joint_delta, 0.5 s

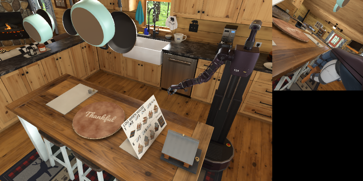R joints -17 16 32 109 -23 -60 62, 293 -521 1048, 23 -35 -91, 22 -89 40, 10, tips 13 29 105, 21 51 105, 5 51 105, -8 35 49, -18 34 45. Torso joints 914. Base. Camera 1639 -174 2043, -72 -39 -58, -46 89 -1

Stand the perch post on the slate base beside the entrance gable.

R501499498502497497499490t501508497i499497499m500496498r500500500l500500500 B497594486
